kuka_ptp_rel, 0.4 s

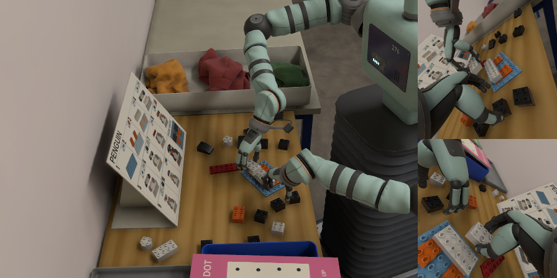R joints 81 37 -88 98 59 -67 93, 512 -10 74, 0 0 -100, 93 36 0, 26, tips 13 19 104, 20 57 105, 6 58 105. L joints 49 49 -54 101 89 -61 1, 472 106 53, 0 0 -100, -39 92 0, 55, tips 12 -6 104, 20 -73 105, 6 -73 105. Torso joints 266. Base. Camera 906 974 1083, -21 -73 -65, -94 32 -7

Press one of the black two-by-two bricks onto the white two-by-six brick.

R: PTP_REL {A1 -1.23, A2 -2.17, A3 -0.64, A4 4.10, A5 -1.45, A6 -9.02, A7 13.35}
R: GRIP(11.4)
L: PTP_REL {A1 0.85, A2 -1.03, A3 0.41, A4 -5.95, A5 13.80, A6 -4.33, A7 -20.05}
